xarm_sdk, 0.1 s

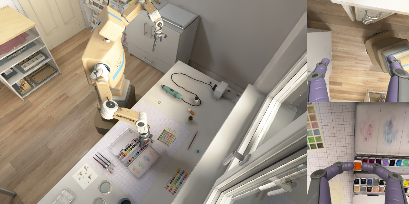R 398 -581 29, 11 -8 -99, -58 -81 0, 13, tips 0 -15 130, 0 14 131. L 370 291 192, 0 0 -100, -34 -94 0, 126, tips 0 75 146, 0 -74 147. Base. Camera 485 -1114 1406, -5 55 -84, 99 13 2
right.set_servo_cartesian([398.2, -581.5, 29.0, -180.0, -7.9, -35.5])
right.set_gripper_position(84)
right.move_thumb(0.0, -15.5, 130.1)
right.move_index(0.0, 13.7, 130.6)
left.set_servo_cartesian([369.9, 290.9, 191.9, -179.9, 0.0, -20.0])
left.set_gripper_position(850)
left.move_thumb(0.0, 74.6, 146.0)
left.move_index(0.0, -74.1, 146.5)
base.move(0.0, 0.0, 0.0)

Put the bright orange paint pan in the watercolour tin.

right.set_servo_cartesian([398.3, -582.1, 25.0, -180.0, -7.9, -35.5])
right.set_gripper_position(64)
right.move_thumb(0.0, -14.3, 129.6)
right.move_index(0.0, 11.8, 129.9)
left.set_servo_cartesian([369.6, 290.7, 192.1, -180.0, 0.0, -20.0])
